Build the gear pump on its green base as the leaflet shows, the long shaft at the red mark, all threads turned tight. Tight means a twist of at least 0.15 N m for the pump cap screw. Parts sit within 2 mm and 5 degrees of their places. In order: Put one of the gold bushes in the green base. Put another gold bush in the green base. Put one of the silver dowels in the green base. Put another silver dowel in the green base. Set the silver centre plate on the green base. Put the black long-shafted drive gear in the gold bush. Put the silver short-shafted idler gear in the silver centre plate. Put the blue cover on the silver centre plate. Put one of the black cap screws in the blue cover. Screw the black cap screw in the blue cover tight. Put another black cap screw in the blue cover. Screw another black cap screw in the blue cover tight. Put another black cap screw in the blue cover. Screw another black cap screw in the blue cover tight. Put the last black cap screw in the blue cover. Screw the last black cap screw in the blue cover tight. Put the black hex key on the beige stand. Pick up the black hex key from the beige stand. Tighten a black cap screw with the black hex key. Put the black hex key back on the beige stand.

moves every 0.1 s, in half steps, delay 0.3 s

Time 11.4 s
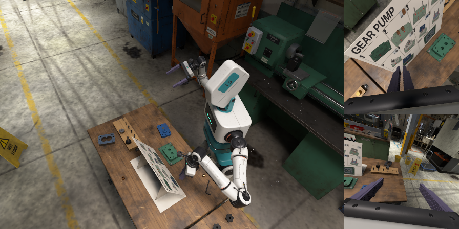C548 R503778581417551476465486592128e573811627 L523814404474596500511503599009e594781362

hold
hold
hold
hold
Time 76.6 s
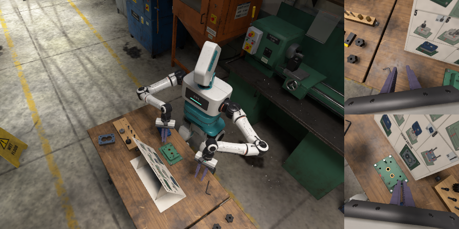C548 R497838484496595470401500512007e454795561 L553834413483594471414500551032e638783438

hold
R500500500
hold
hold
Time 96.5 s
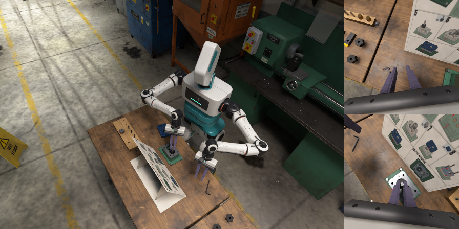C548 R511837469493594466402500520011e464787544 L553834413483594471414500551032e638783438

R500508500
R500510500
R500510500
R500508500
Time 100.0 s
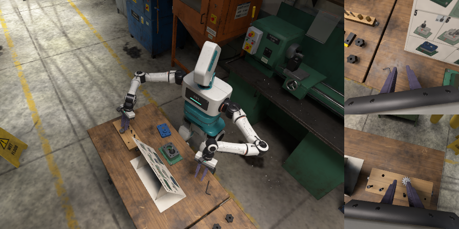C548 R420837511477595481438501578034e446787597 L553834413483594471414500551032e638783438

R500520500
hold
hold
hold
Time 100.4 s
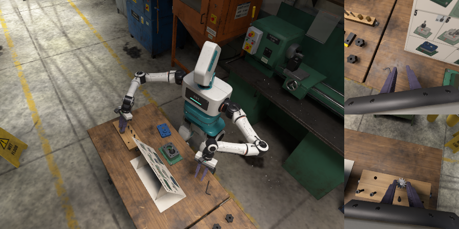C548 R416844513475595482440500580034e446789599 L553834413483594471414500551032e638783438

R500504500498502499500
R500508500498502499466
hold
hold
hold
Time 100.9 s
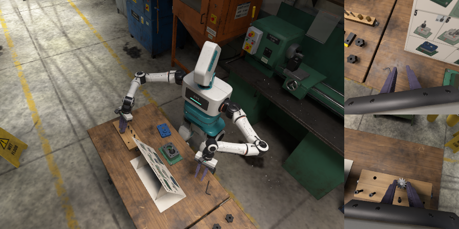C548 R416845513475595481440500580034e446789599 L553834413483594471414500551032e638783438

hold
hold
hold
hold
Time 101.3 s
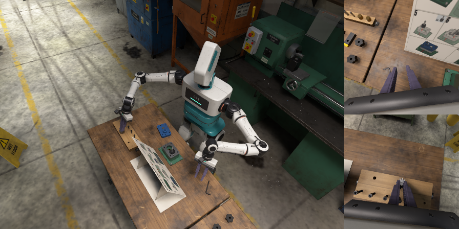C548 R416846513475595481440500580011e446790599 L553834413483594471414500551032e638783438

R503470499500498500500
R510440495500496500500
R539428483503484499500e496466486
R571434470505472497500e497472472
R592450463505462497500e498482468
R607468457506456496500
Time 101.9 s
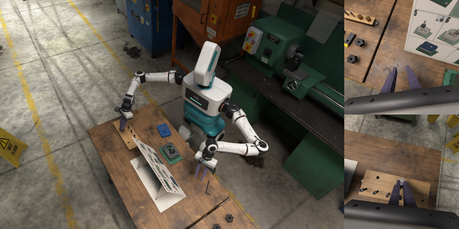C548 R418837512476595481438500578011e446788599 L553834413483594471414500551032e638783438

R614480455504454495500
R617486452501452496500
R619490452501450498500
R619492452501450498500
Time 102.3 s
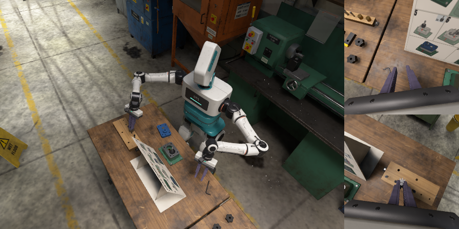C548 R439828503485597479417499556011e445783591 L553834413483594471414500551032e638783438

R619494452499450497500
R617494452497452497500
R619498452497452497500
R616500454494452498500
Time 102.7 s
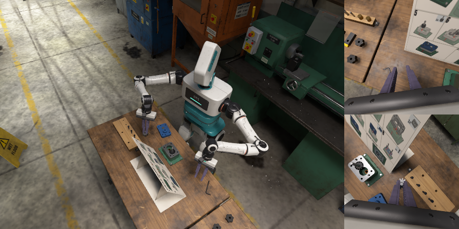C548 R466826493495597476402500520011e447783579 L553834413483594471414500551032e638783438

R602506459494458498500
R585512466494464498500
R563516474494474498500
R544518483496482499500
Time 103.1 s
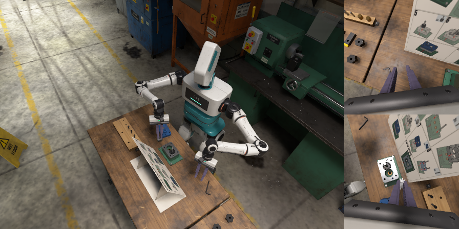C548 R492826482505596473401501484011e451783564 L553834413483594471414500551032e638783438

R529524488498488499500
R519532494498492499500
R509536497
R502532501
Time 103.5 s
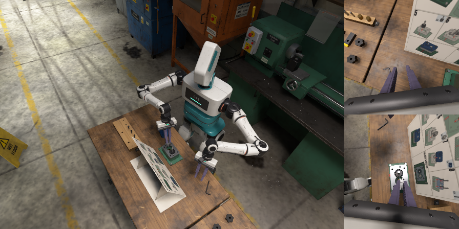C548 R505830477511595472406501465011e455786556 L553834413483594471414500551032e638783438

R500518500
hold
hold
hold
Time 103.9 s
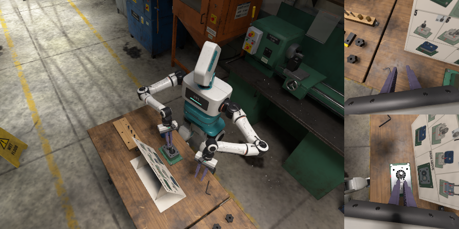C548 R506837476512595471407501463011e456790556 L553834413483594471414500551032e638783438

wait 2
R500504500499500502500
R500508500
R499510502
R497510501
R500510500
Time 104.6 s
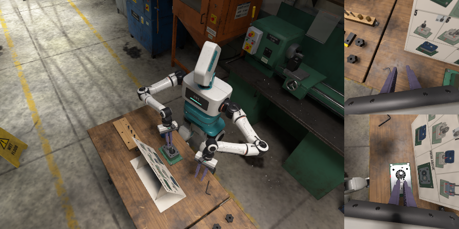C548 R506838476512595471407500463011e456790556 L553834413483594471414500551032e638783438

R500510500
R500510500500498500500
R500510500
R500510500
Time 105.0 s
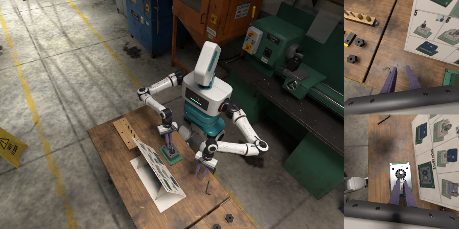C548 R506841476511595471407500463011e456792556 L553834413483594471414500551032e638783438

R500508500
R500508500
R500508500
hold
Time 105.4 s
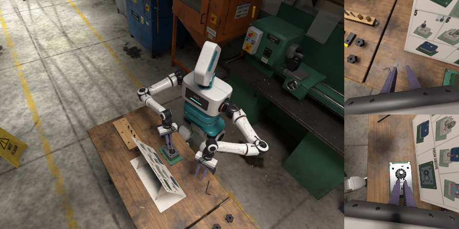C548 R506843476512595471407500462011e456793556 L553834413483594471414500551032e638783438

R499502502
hold
hold
R500498500
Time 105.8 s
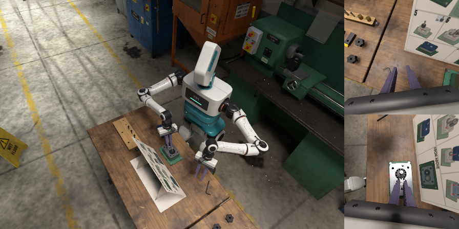C548 R506845476512595471407500462011e456794556 L553834413483594471414500551032e638783438

hold
hold
hold
R501500498500500500511
hold
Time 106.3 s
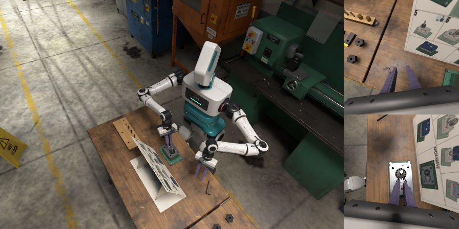C548 R506845476512595472407500462011e456794556 L553834413483594471414500551032e638783438

R500500500
hold
hold
hold
hold
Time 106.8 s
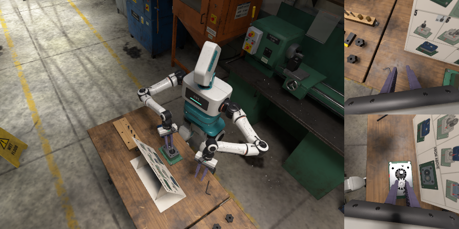C548 R506845476512595472407500462022e456794556 L553834413483594471414500551032e638783438

hold
R499478510
R494458525
R485464558502500501500
R479484590504498501540
R476500606504498501540
R474512612504498501540
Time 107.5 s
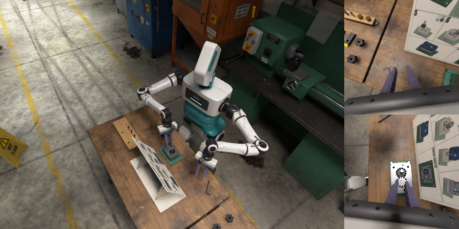C548 R506840479512595471407500462022e455792558 L553834413483594471414500551032e638783438

R474520612504496501540
R475526608506496502540
R480530592506498500540
R485530571504498499540
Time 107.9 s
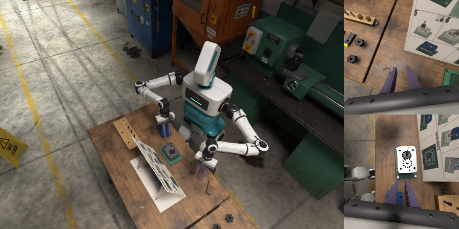C548 R500839501511596473408499461022e448791577 L553834413483594471414500551032e638783438

R490530545504498501540
R494530525502500501540
R498520512503500499525
hold
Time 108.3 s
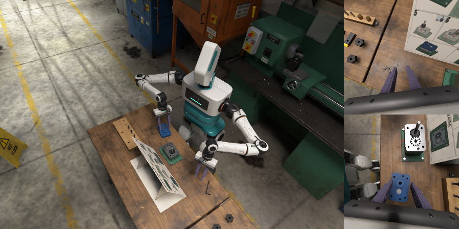C548 R496845521511596475409500460062e447793599 L553834413483594471414500551032e638783438

hold
hold
hold
hold
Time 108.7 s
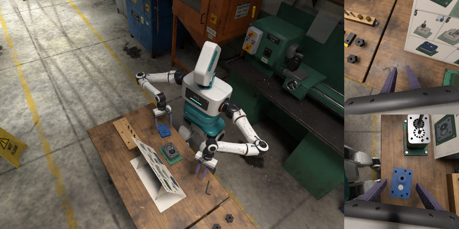C548 R495849525511597476409500459102e447794603 L553834413483594471414500551032e638783438

hold
hold
hold
R500514500
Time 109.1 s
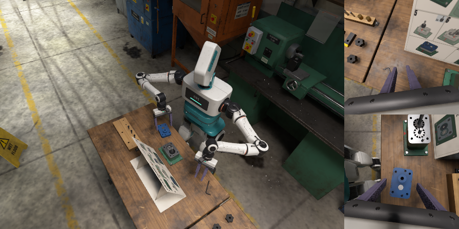C548 R495849524511597477409500459106e447794603 L553834413483594471414500551032e638783438

R501530498
R500534500
R500532500
R500528500
R502524501
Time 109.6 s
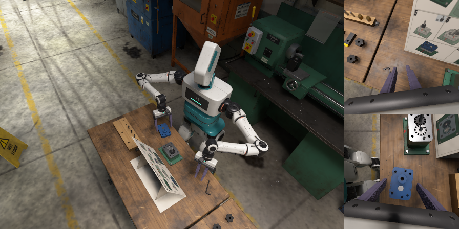C548 R495853524511597477409500459106e448796603 L553834413483594471414500551032e638783438

R501514503
hold
R500500500
hold
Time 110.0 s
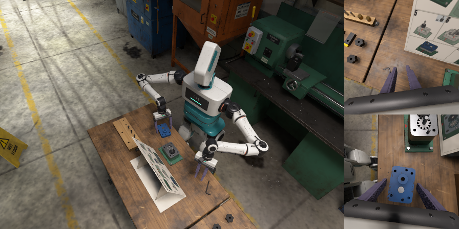C548 R495859524511597477409500459106e448798604 L553834413483594471414500551032e638783438

R500500500499500502466
hold
hold
hold
hold
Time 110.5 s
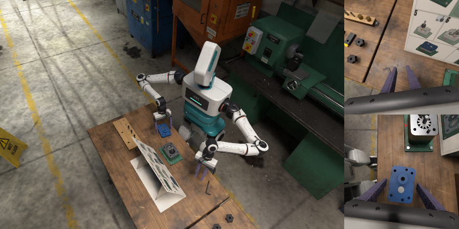C548 R495859525510597476409499459105e448799604 L553834413483594471414500551032e638783438

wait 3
R502472492
R504444480501498498500e490474472
R510426457498494499500
R517420436499490502500
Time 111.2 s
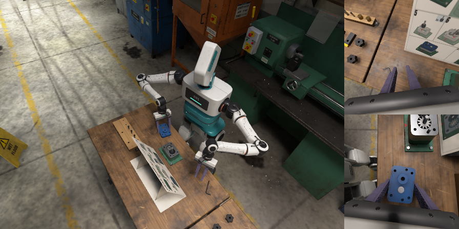C548 R495859525510597476409499459082e448799604 L553834413483594471414500551032e638783438

R522422419499488502500
R525428409498488499500
R525436409498488499500
R523444417497488501500
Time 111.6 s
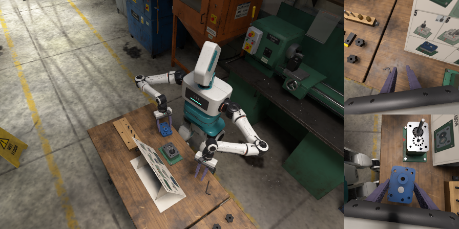C548 R497845516511597477411500455082e447793591 L553833413483594471414500551032e638783438

R516458438497490501500
R510472461
R504486482498498499500
hold
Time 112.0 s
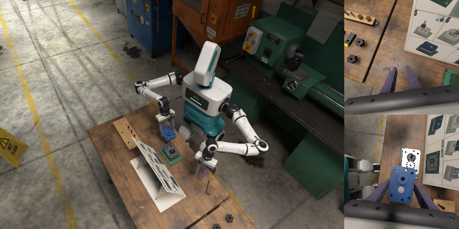C548 R503831496513597479415500447082e450787568 L553834413483594471414500551032e638783438

hold
hold
R500496500
R504498489
